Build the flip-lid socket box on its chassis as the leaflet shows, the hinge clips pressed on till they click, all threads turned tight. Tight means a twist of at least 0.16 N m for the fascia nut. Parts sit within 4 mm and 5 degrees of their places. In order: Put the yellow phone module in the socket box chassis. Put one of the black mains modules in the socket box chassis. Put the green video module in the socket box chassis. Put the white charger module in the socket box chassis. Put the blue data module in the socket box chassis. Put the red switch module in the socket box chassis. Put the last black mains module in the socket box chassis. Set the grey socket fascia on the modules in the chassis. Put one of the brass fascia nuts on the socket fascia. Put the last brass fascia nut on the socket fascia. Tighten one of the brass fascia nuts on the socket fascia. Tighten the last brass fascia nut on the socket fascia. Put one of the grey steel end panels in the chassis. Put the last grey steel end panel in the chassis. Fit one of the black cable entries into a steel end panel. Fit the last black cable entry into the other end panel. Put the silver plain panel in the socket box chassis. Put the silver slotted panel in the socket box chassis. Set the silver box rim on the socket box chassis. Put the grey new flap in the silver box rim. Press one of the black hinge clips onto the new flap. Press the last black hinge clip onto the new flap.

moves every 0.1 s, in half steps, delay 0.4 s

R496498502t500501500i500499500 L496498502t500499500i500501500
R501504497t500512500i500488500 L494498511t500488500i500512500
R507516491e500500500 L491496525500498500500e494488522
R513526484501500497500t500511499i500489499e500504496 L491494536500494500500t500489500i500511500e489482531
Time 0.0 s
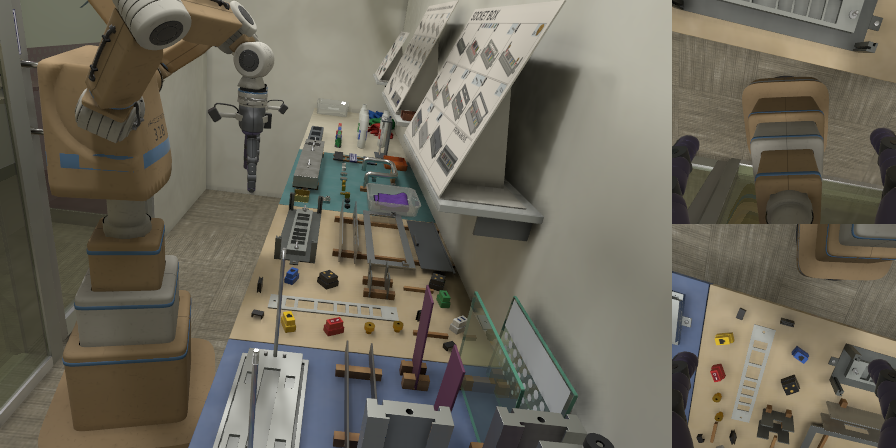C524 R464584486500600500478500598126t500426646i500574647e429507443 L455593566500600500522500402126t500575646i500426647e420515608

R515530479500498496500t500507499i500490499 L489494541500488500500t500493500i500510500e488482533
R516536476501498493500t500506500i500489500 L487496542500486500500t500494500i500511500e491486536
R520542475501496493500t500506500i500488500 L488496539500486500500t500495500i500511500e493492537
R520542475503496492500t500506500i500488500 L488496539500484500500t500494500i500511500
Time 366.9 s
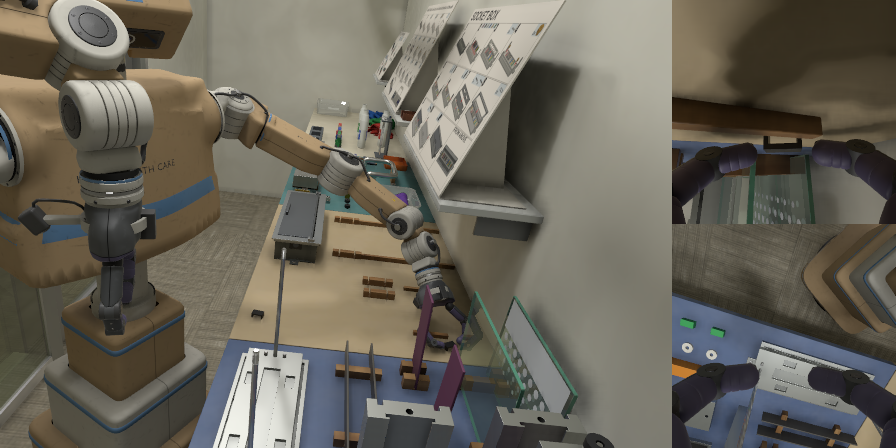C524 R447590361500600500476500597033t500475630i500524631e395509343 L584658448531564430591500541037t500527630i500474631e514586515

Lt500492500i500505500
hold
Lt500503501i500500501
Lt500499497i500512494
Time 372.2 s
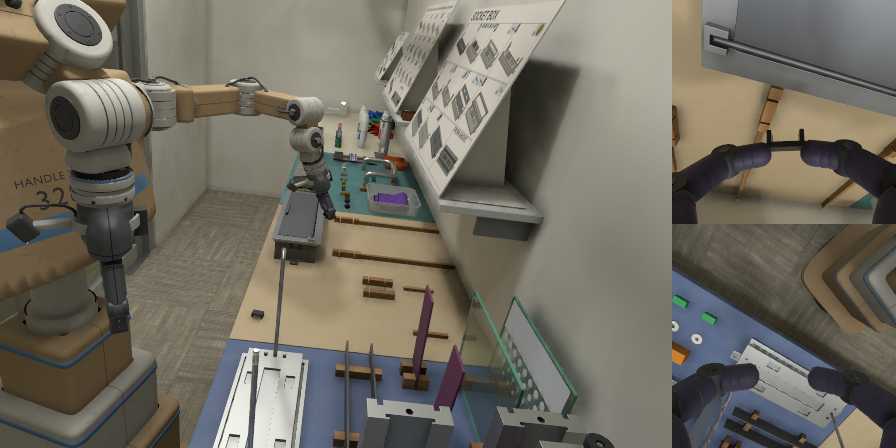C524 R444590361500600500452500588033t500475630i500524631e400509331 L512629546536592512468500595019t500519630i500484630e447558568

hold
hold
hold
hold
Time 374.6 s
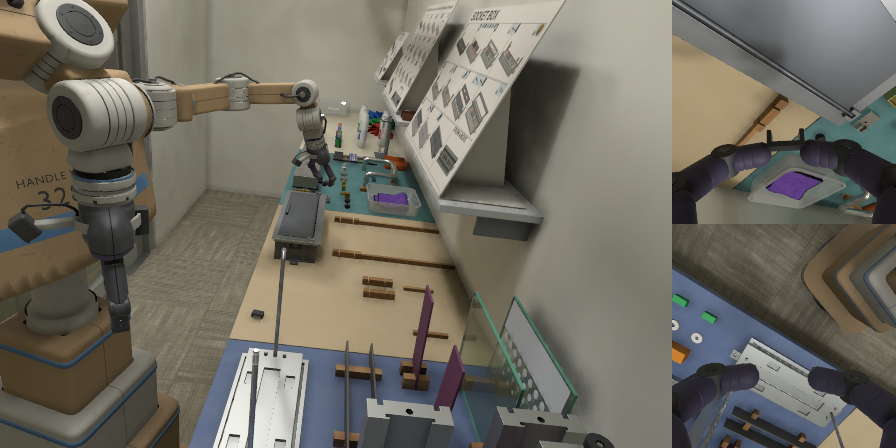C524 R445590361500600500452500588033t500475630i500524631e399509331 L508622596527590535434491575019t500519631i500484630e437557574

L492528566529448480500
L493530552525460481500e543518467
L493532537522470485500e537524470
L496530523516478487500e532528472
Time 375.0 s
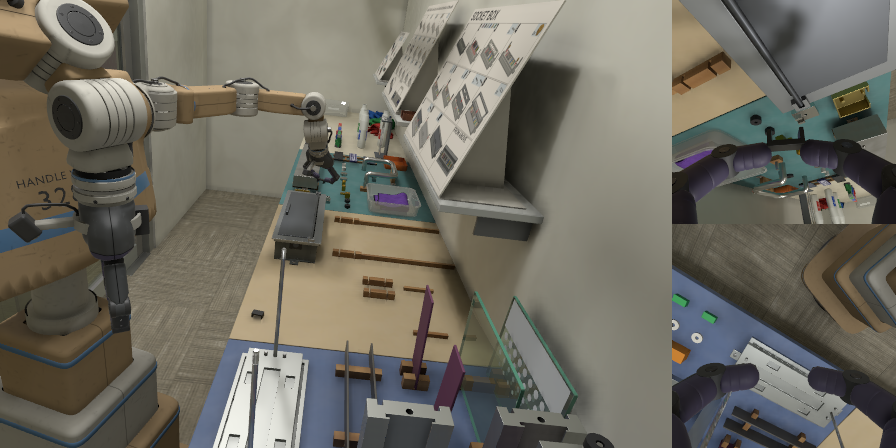C524 R445590361500600500452500588033t500475630i500524631e399509331 L507625612515579559408489538019t500519631i500484630e443559570

L496532512513482488500e531528470
L498520505e520520479
hold
Lt500491495i500513493
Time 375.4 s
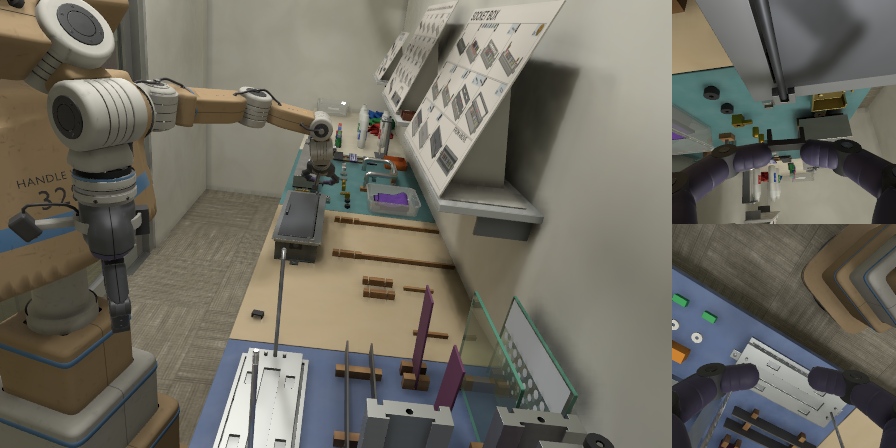C524 R445590361500600500452500588033t500475630i500524631e399509331 L505632623504568574401496509019t500519631i500484630e452563564

Lt500494497i500509496
L498496496498500501500
L498500494487496505500
L497504493477492507500
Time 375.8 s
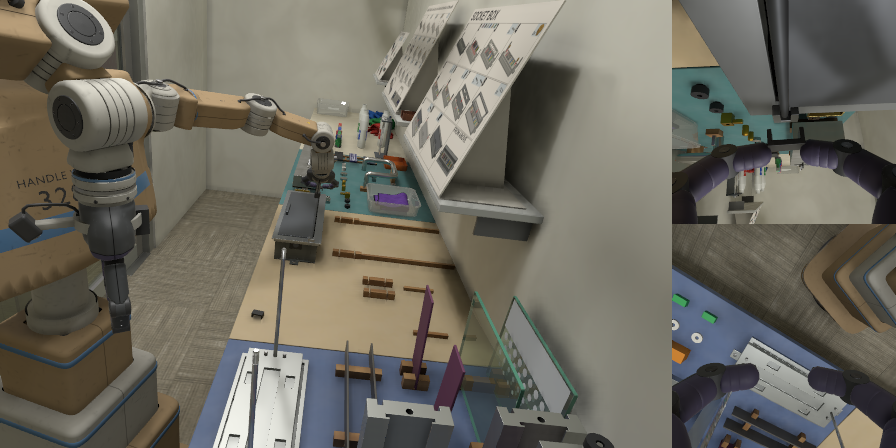C524 R445590361500600500452500588033t500475630i500524631e399509331 L505636624502564576400500503019t500519631i500484630e455567561

L497508493483494505500
L495510493
L494508496498500501500
Lt500493497i500511494
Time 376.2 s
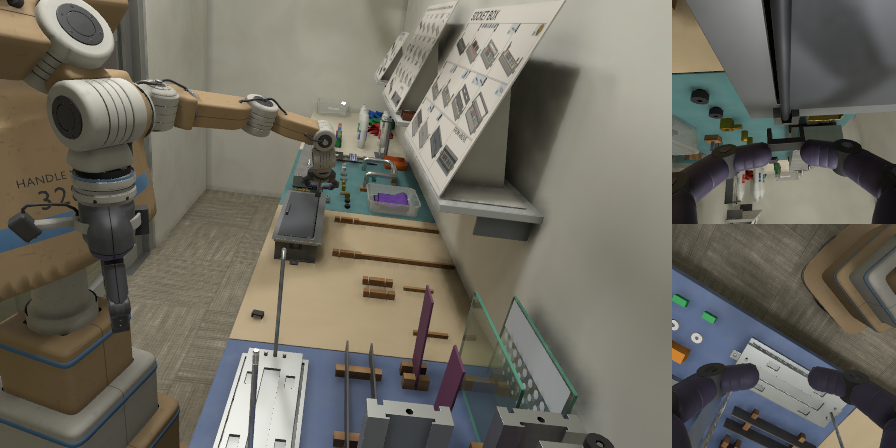C524 R445590361500600500452500588033t500475630i500524631e399509331 L506637624499569572400498502019t500519631i500484630e457567559

Lt500492496i500514492
Lt500490495i500517490
Lt500494497i500511494
Li500510495
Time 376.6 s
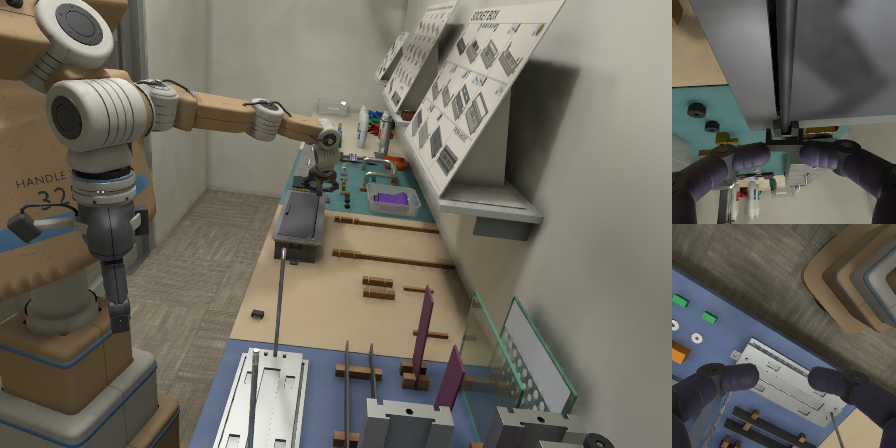C524 R445590361500600500452500588033t500475630i500524631e399509331 L505638623497573568400496500019t500519630i500483631e461568555

L497498497
L497504497
L497508497
L497514497t500493496i500512494
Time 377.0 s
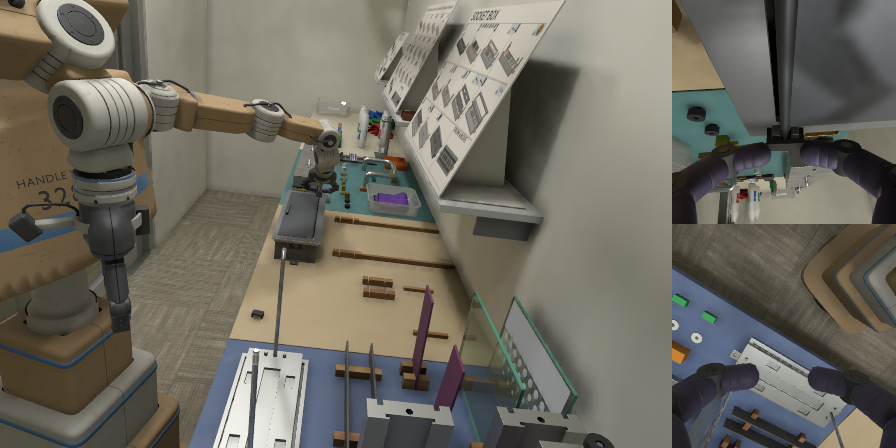C524 R445590361500600500452500588033t500475630i500524631e399509331 L505639623497573568400496500019t500519630i500483630e461569554

L497516497t500491496i500514493
L497512497t500489495i500516491
L497506497t500486493i500519490
L497498497t500484492i500522488
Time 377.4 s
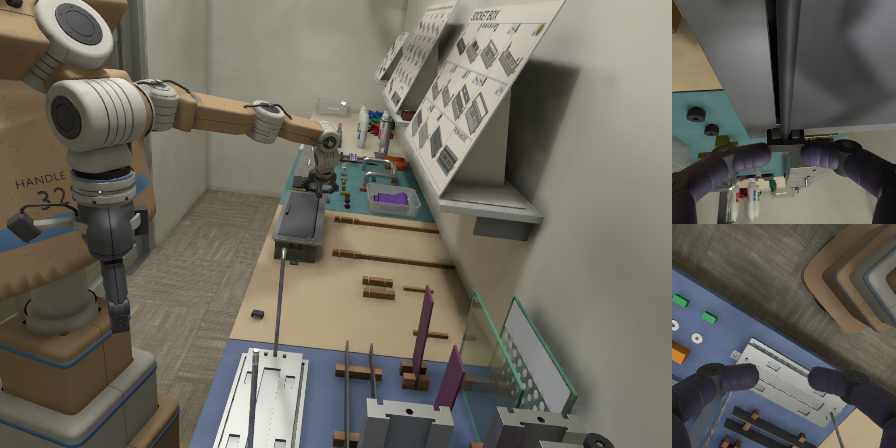C524 R445590361500600500452500588033t500475630i500524631e399509331 L505640623497573569400496500019t500519630i500484630e462570553

L497490497t500484491i500523487
L497484499
L496482500t500485491i500522486
Lt500486492i500520488
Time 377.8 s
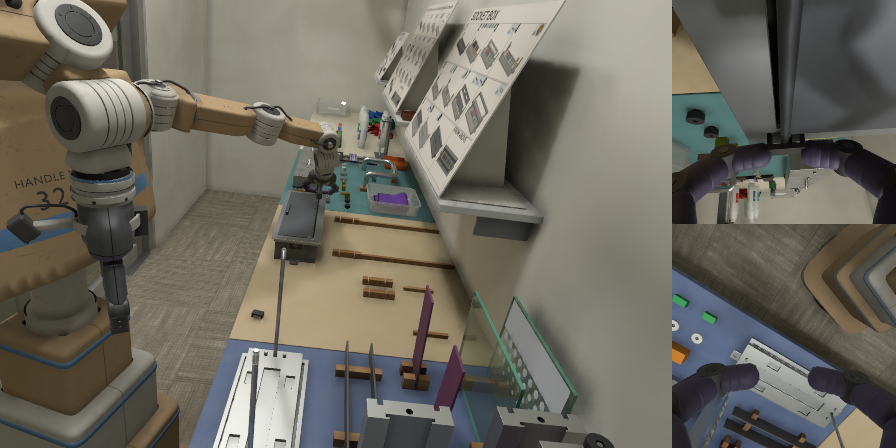C524 R445590361500600500452500588033t500475630i500524631e400509331 L505641623497573568400496500019t500520630i500484629e462571552

L494490496i500519489
Lt500488493i500518490
Li500517490
L494496496t500489494i500516491
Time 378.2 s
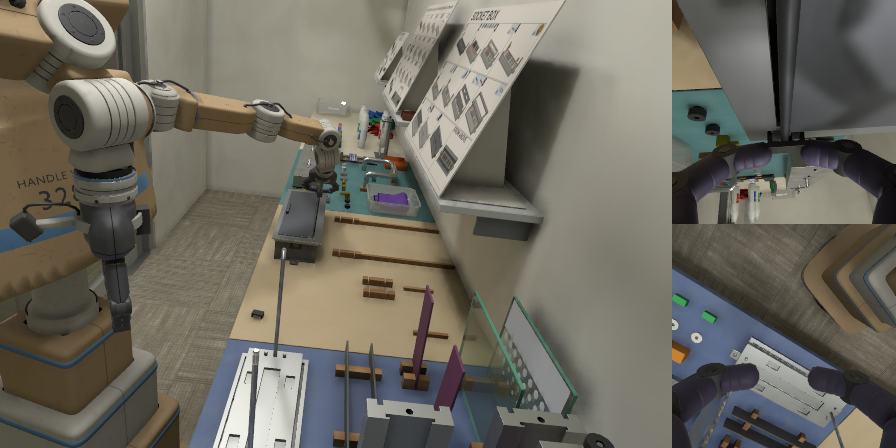C524 R445590361500600500452500588033t500475630i500524631e399509331 L506639623497573568400496500019t500520631i500484630e461569554

L494502496t500490494i500515491
L497504497t500495497i500508496
Lt500500499i500501500
Lt500502500i500498500
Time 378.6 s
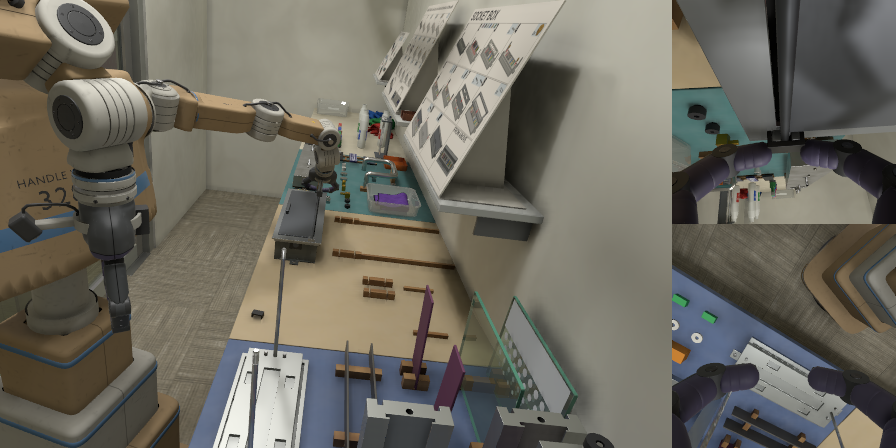C524 R445590361500600500452500588033t500475630i500524631e399509331 L506639623497573568400496500019t500519631i500484631e461568554

L494496496t500504500i500495500
Lt500508501i500491500
Lt500506500i500492500
Lt500502500i500495500
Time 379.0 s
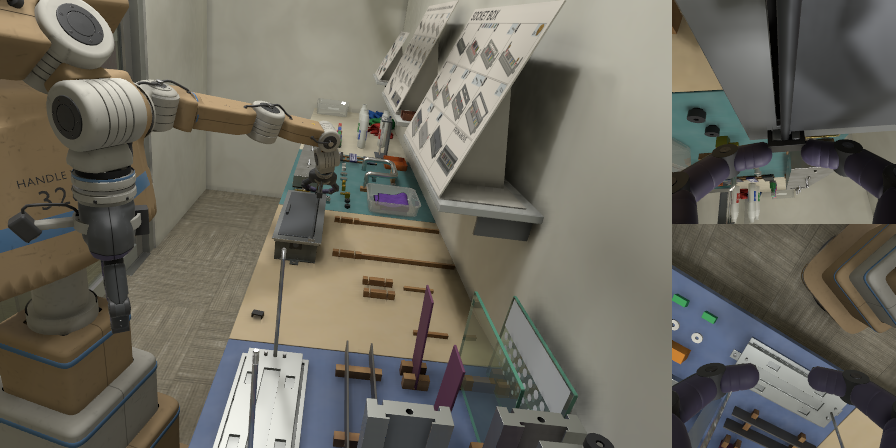C524 R445590361500600500452500588033t500475630i500524631e399509331 L506640623497573568400496500019t500520630i500484631e462570553

Lt500499499
hold
hold
L496488495t500499500
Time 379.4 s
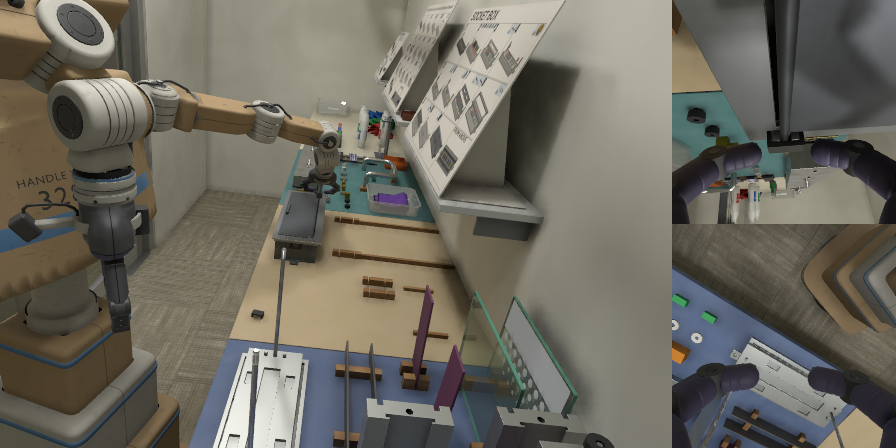C524 R445590361500600500452500588033t500475630i500524631e399509331 L506640623497573568400496500034t500527631i500476631e461569554

L495476493
L496466491
L495464489
L496468491
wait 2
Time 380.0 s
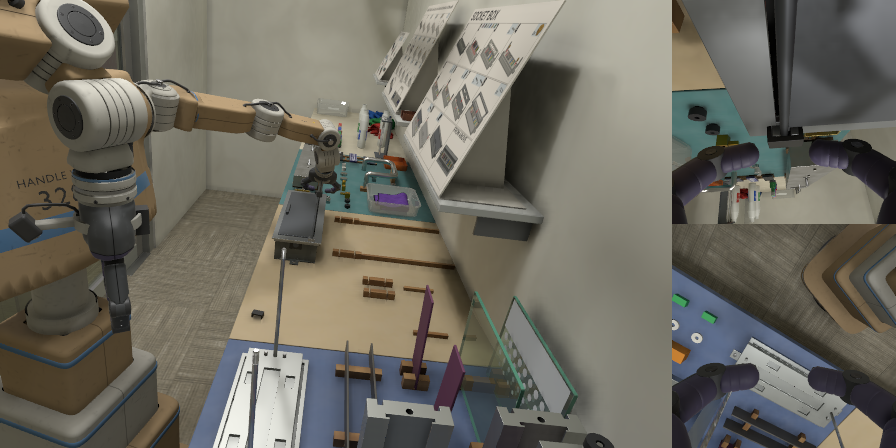C524 R445590361500600500452500588033t500475630i500524631e399509331 L506638623497573568400496500033t500525630i500475631e460568555

hold
hold
hold
hold
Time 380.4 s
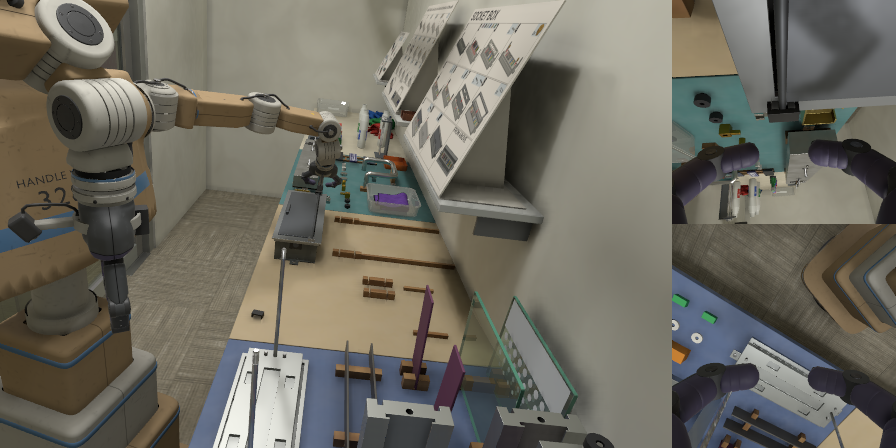C524 R445590361500600500452500588033t500475630i500524631e399509331 L505633621497573568400496500033t500525630i500475631e459565557

L494496496
hold
L495494498
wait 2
L507496486497510499500t500502500i500498500
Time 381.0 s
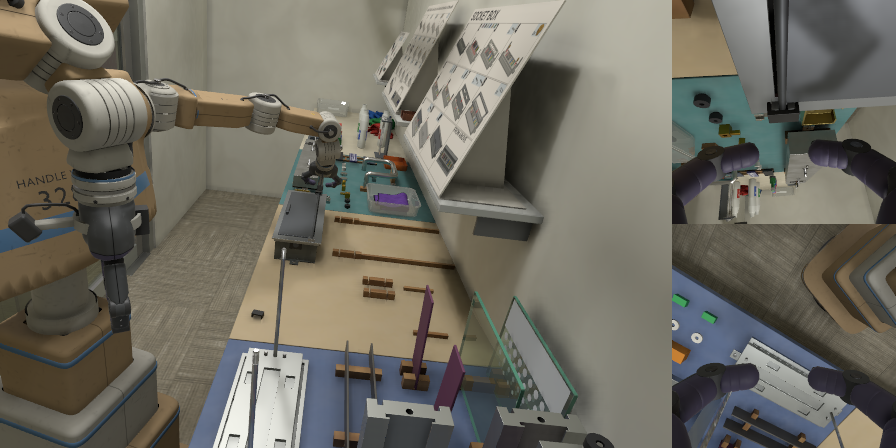C524 R445590361500600500452500588033t500475630i500524631e399509331 L505633621497573568400496500033t500525630i500475631e459565557

L519496473494518500500
L523494467489522500500
L524494462489524500500
L525496451488532503500
